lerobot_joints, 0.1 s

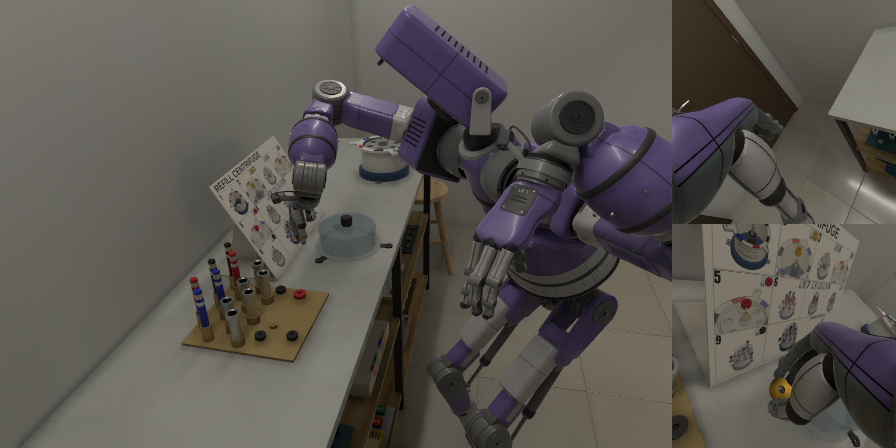R joints -35 138 58 116 87 -104 160, 453 -250 125, 1 0 -100, -3 -100 0, 23, tips 15 27 124, 24 66 125, 6 65 125, -10 43 56. L joints 136 97 -54 129 90 -108 49, 330 399 341, 0 0 -100, -92 -39 0, 96, tips 15 12 123, 21 -106 124, 4 -106 125, -13 -107 122. Torso joints 368. Base. Camera 684 879 731, -25 -86 -45, -95 31 -7
{"right_j1.pos": -35.3, "right_j2.pos": 137.7, "right_j3.pos": 58.5, "right_j4.pos": 116.4, "right_j5.pos": 86.7, "right_j6.pos": -103.9, "right_j7.pos": 159.9, "right_grip.pos": 24, "right_thumb_x.pos": 15.0, "right_thumb_y.pos": 27.3, "right_thumb_z.pos": 124.2, "right_index_x.pos": 23.8, "right_index_y.pos": 65.6, "right_index_z.pos": 125.1, "right_middle_x.pos": 6.2, "right_middle_y.pos": 65.5, "right_middle_z.pos": 125.2, "right_ring_x.pos": -10.2, "right_ring_y.pos": 42.9, "right_ring_z.pos": 56.2, "left_j1.pos": 135.8, "left_j2.pos": 97.3, "left_j3.pos": -54.2, "left_j4.pos": 128.9, "left_j5.pos": 90.4, "left_j6.pos": -108.2, "left_j7.pos": 49.3, "left_grip.pos": 100, "left_thumb_x.pos": 15.1, "left_thumb_y.pos": 12.0, "left_thumb_z.pos": 123.1, "left_index_x.pos": 21.1, "left_index_y.pos": -105.7, "left_index_z.pos": 124.2, "left_middle_x.pos": 4.0, "left_middle_y.pos": -106.2, "left_middle_z.pos": 125.3, "left_ring_x.pos": -12.5, "left_ring_y.pos": -106.9, "left_ring_z.pos": 121.5, "t1.pos": 368.2, "forward.pos": 0.0, "left.pos": 0.0, "turn_left.pos": 0.0}

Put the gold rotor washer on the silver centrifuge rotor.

{"right_j1.pos": -35.3, "right_j2.pos": 138.0, "right_j3.pos": 58.6, "right_j4.pos": 116.2, "right_j5.pos": 86.9, "right_j6.pos": -104.0, "right_j7.pos": 160.0, "right_grip.pos": 9, "right_thumb_x.pos": 15.8, "right_thumb_y.pos": 36.2, "right_thumb_z.pos": 122.0, "right_index_x.pos": 23.3, "right_index_y.pos": 62.2, "right_index_z.pos": 124.3, "right_middle_x.pos": 6.2, "right_middle_y.pos": 62.0, "right_middle_z.pos": 123.8, "right_ring_x.pos": -10.1, "right_ring_y.pos": 42.1, "right_ring_z.pos": 56.7, "left_j1.pos": 135.7, "left_j2.pos": 97.5, "left_j3.pos": -54.4, "left_j4.pos": 128.7, "left_j5.pos": 90.3, "left_j6.pos": -107.9, "left_j7.pos": 48.9, "left_grip.pos": 100, "left_thumb_x.pos": 15.1, "left_thumb_y.pos": 12.0, "left_thumb_z.pos": 123.1, "left_index_x.pos": 21.1, "left_index_y.pos": -105.7, "left_index_z.pos": 124.2, "left_middle_x.pos": 4.0, "left_middle_y.pos": -106.2, "left_middle_z.pos": 125.3, "left_ring_x.pos": -12.5, "left_ring_y.pos": -106.9, "left_ring_z.pos": 121.5, "t1.pos": 368.2, "forward.pos": -8.9, "left.pos": -12.8, "turn_left.pos": 0.0}
